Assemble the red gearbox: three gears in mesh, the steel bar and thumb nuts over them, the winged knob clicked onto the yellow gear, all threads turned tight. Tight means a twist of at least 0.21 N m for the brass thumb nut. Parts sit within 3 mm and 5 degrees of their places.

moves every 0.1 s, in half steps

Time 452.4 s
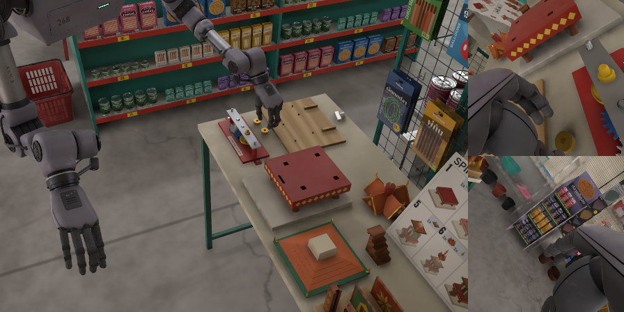C542 R426696397495594467561477425096t515488623i526605624m505606625r484606622l460602603e367693485 L532750576500600500439500579042t515481625i523425625m505425625r489460566l473462559e456672639

L500536498
L500536500502500500500
L500530502
L500522500
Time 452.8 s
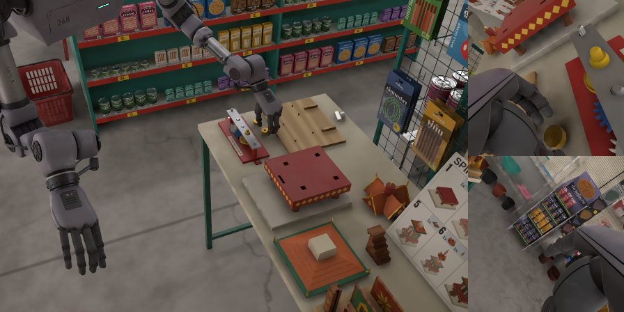C542 R426696397495594467561477425096t515488623i526605624m505606625r484606622l460602603e367693485 L532757576500600500439500579041t515481625i523425625m505425625r489460566l473462559e455677634

L500514500
L500508500
hold
hold
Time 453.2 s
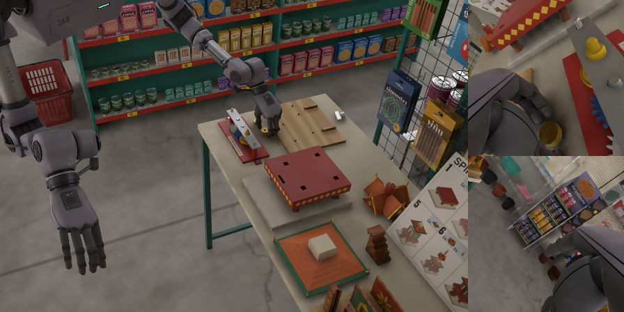C542 R426696397495594467561477425096t515488623i526605624m505606625r484606622l460602603e367693485 L532759576500600500439500579041t515481625i523425625m505425625r489460566l473462559e454678633

hold
Lt500496500i500503500m500504500
Lt500495500i500504500m500505500
Lt500495500i500504500m500505500
Lt500495500i500504500m500505500
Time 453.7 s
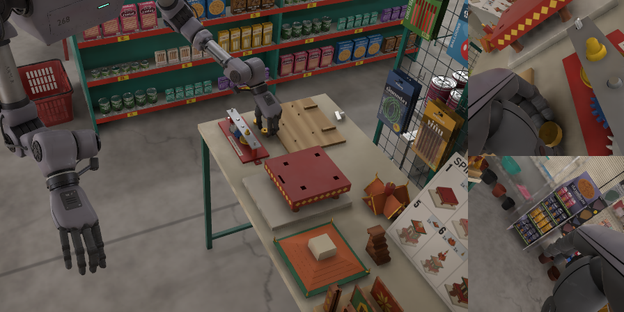C542 R426696397495594467561477425096t515488623i526605624m505606625r484606622l460602603e367693485 L532759576500600500439500579032t515476625i523429625m505431625r489460566l473462559e454678633

Lt500496500i500504500m500505500
Lt500495500i500504500m500505500
Lt500495500i500504500m500506500
Lt500498500i500504500m500506500
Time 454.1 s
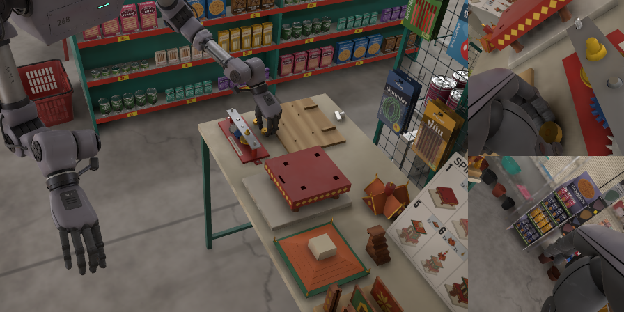C542 R426696397495594467561477425096t515488623i526605624m505606625r484606622l460602603e367693485 L532759576500600500439500579023t515473625i522434625m505436626r489460566l473462559e454678633

Lt500500499i500504500m500500499
L500500500i500504500
Li500505500m500499499
Lt500494499i500501499m500504499
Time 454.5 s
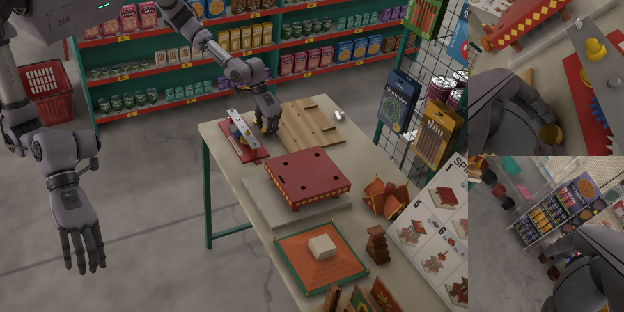C542 R426696397495594467561477425096t515488623i526605624m505606625r484606622l460602603e367693485 L532759576500600500439500579023t515474624i522437626m505436625r489460566l473462559e454678633

Lt501488498i500503499m500507499r500500498l500500498
Lt502485497i500504498m500507498r500500497
L500492500l500500497
L500480500t501490498r500500497
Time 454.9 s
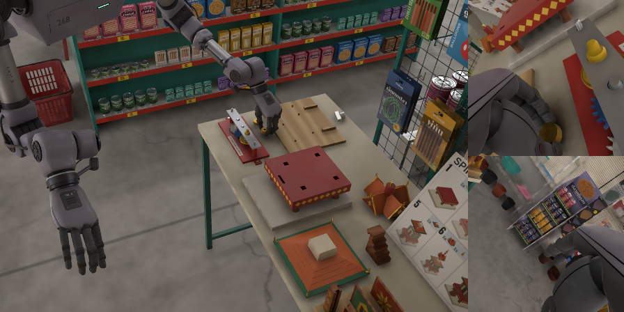C542 R426696397495594467561477425096t515488623i526605624m505606625r484606622l460602603e367693485 L532758576500600500439500579020t515472624i522436625m505437626r489460563l473462556e454678633

L500472498500494500500r500500497l500500498
L500472496500486500500l500500498
L495472486500472500500t500489497r500500497l500500498
L492468472500452500500t501487497l500499498
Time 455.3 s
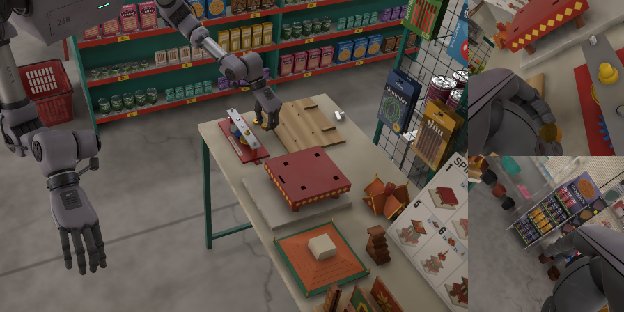C542 R426696397495594467561477425096t515488623i526605624m505606625r484606622l460602603e367693485 L532752575500600501428499570020t515472624i522437625m505437625r489460559l473462554e453677635

L490466465500438500500t501486496i500505499m500507497r500499497l500499498
L488470463500432498500t501485496i500506499m500508497l500499498
L490474465500432498500l500499498
L490478467500432500500t501486496r500499499
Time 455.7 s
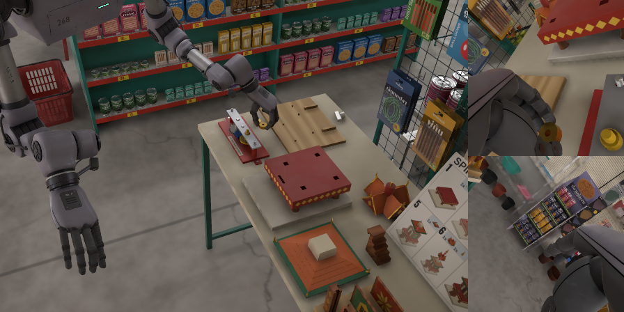C542 R426696397495594467561477425096t515488623i526605624m505606625r484606622l460602603e367693485 L530746567500600500404500529020t515472624i522437625m505437625r488459557l472461551e442685625

L492480468500432500500l500499499
L492482468500432500500
L490484467500432500500r500499499
L490484467502432500500
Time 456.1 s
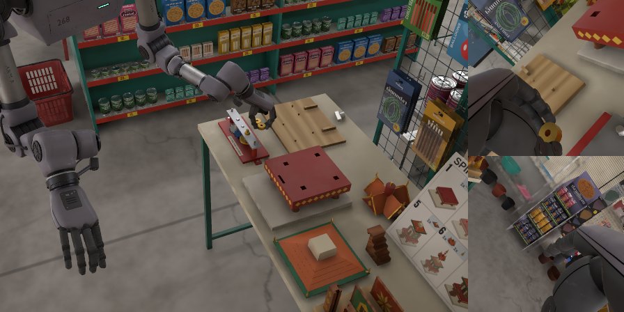C542 R426696397495594467561477425096t515488623i526605624m505606625r484606622l460602603e367693485 L528742561500600499402500481020t515472624i522437625m505437625r488458556l472460551e436692606

L490484467502432500500
L490486467502434502500
L490486465500434502500
L489486461500434502500
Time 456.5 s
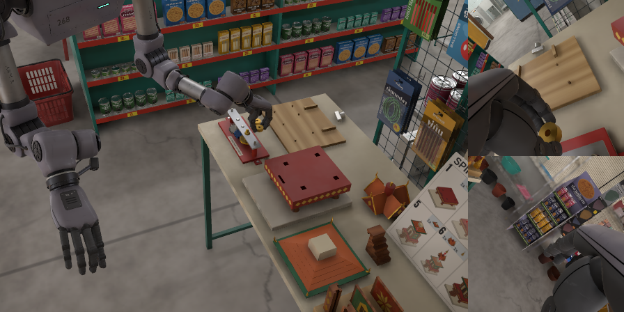C542 R426696397495594467561477425096t515488623i526605624m505606625r484606622l460602603e367693485 L525739554500600499422500437020t515472624i522437625m505437625r488457555l472460551e436695585

L487488457500432500500
L487490453500434502500
L487494457502444502500
L492500470502464502500
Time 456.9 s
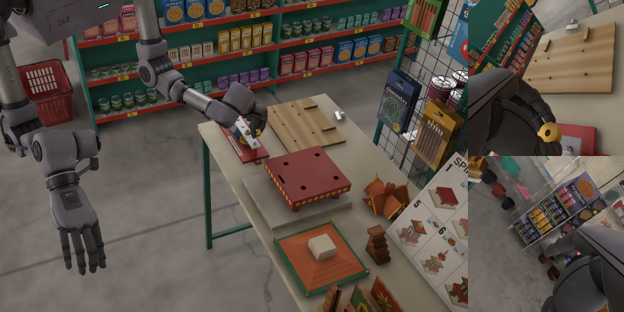C542 R426696397495594467561477425096t515488623i526605624m505606625r484606622l460602603e367693485 L523737545500600500455500411020t515472624i522437625m505437625r488457555l472460551e442693568

L495506484500480500500
L498508494500490500500
L500510498t501491498i500504499m500507497
L500512498500498502500
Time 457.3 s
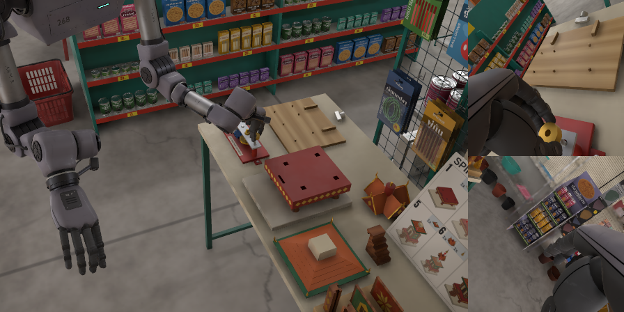C542 R426696397495594467561477425096t515488623i526605624m505606625r484606622l460602603e367693485 L522739544500600500461500408020t515472624i522437625m505437625r488457555l472460551e444692565

L500510500
L500506500
hold
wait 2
L500500500500500498500
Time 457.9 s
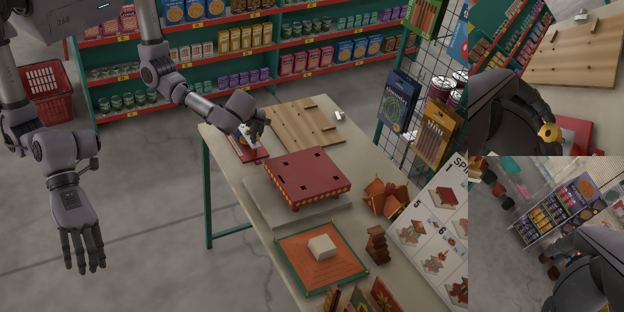C542 R426696397495594467561477425096t515488623i526605624m505606625r484606622l460602603e367693485 L522740544500600500462500408020t515472625i522437625m505437625r488457555l472460551e444692565

L500502498
L498506498
L500510498
L500510500
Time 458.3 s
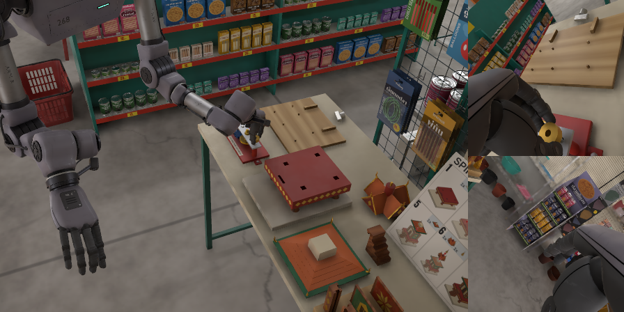C542 R426696397495594467561477425096t515488623i526605624m505606625r484606622l460602603e367693485 L522741544500600500462500408020t515472625i522437625m505437625r488457555l472460551e444692565

L500510500
L500512500
L500512500
L500512500
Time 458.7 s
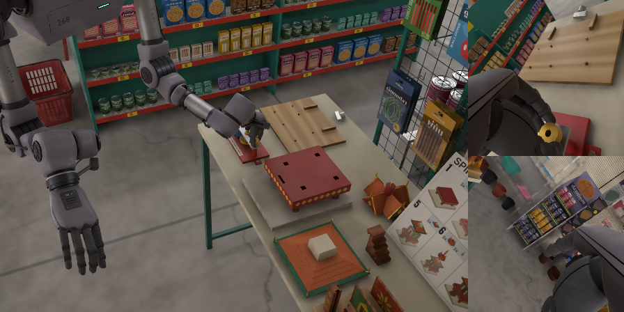C542 R426696397495594467561477425096t515488623i526605624m505606625r484606622l460602603e367693485 L522744544500600500462500408020t515472625i522437625m505437625r488457555l472460551e444692565

L500510500
L500498500t500488497i500504499
Lt500487497m500507498
Li500504498
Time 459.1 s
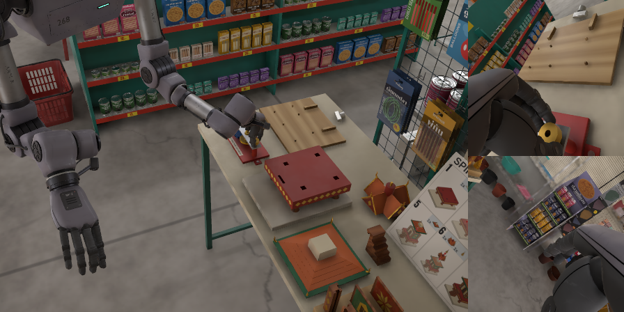C542 R426696397495594467561477425096t515488623i526605624m505606625r484606622l460602603e367693485 L522744544500600500462500408020t515472625i522437625m505438625r488457555l472460551e444692565

hold
hold
hold
L500500500500514500500t500488497i500504499
L500500500500532500500t500486496i500505499m500508497
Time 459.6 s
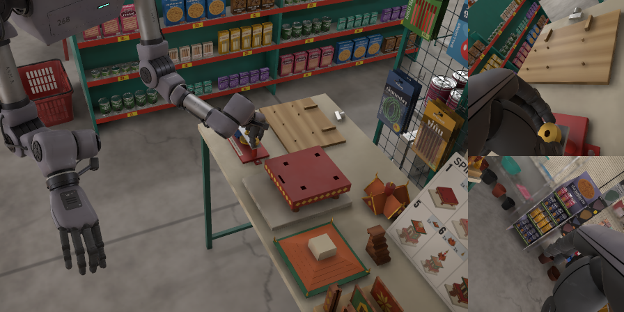C542 R426696397495594467561477425096t515488623i526605624m505606625r484606622l460602603e367693485 L522744543500600500456500410020t515472625i522437625m505437625r488457555l472460551e443692565

L498500500500556500500
L498500500500576500500
L498500502500586498500
L498500502500588498500t500484495i500506498m500509496
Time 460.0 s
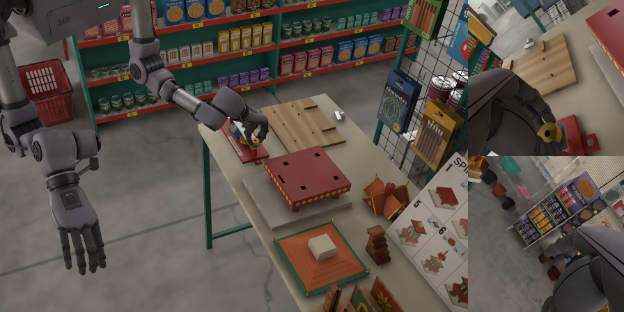C542 R426696397495594467561477425096t515488623i526605624m505606625r484606622l460602603e367693485 L522744543501600500416501445020t515472624i522437625m505438625r488457555l472460551e434694574

L498500502500572500500t500482495i500507498m500510496
L500500502500554500500t500481494i499508498m500511495
L500500502498528500500
hold
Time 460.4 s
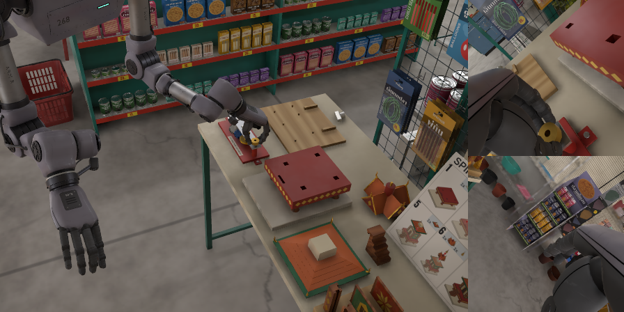C542 R426696397495594467561477425096t515488623i526605624m505606625r484606622l460602603e367693485 L522744543501600500403501475019t515472624i522437625m505438625r488457555l472460551e429695582

hold
L502500502t500485496i500506498m500508497
L504500504502500502500t500495499i500502499m500503499
L512500507t500501500i500499500m500499500
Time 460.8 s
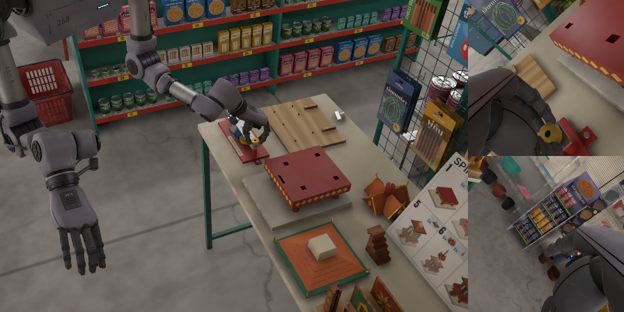C542 R426696397495594467561477425096t515488623i526605624m505606625r484606622l460602603e367693485 L522744543500600500403500475021t515474625i522438625m505438625r488457555l472460551e430695582

L517500511
L518500527t500498499i500498500m500498500
L511500541t500496499i500498500m500498500
L474500532t500494499i500496500m500496500
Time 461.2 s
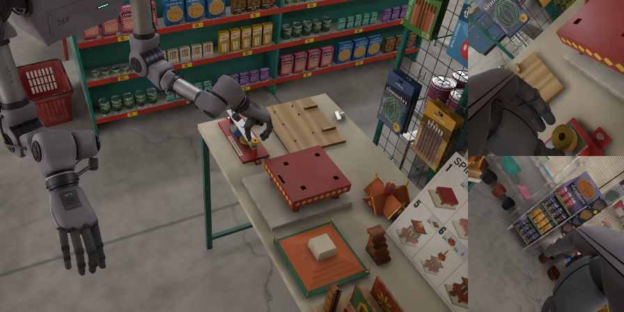C542 R426696397495594467561477425096t515488623i526605624m505606625r484606622l460602603e367693485 L524744549500600500403500475027t515478625i522436625m505436625r488457555l472460551e432695587

L442500504t500496499i500495500m500494500r500501503l500501502
L456502469i500495501r500502506l501502505
L499502450r500503507l501502506
L522498436r500501506l500501505
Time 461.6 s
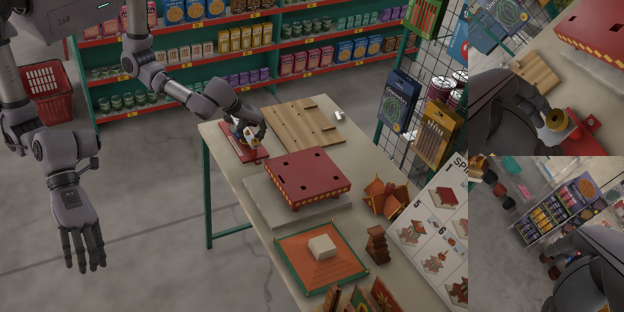C542 R427697398495594467561477425096t515488623i526605624m505606625r484606622l460602603e367693485 L519744544500600501403501475034t515477624i523425626m505431625r489460562l473462556e425694583

L513500429i499506499r500500504l500500504
L530502466i500505499m500502500r500500503
L553504513i500501499m500506499r500500502
L539500542
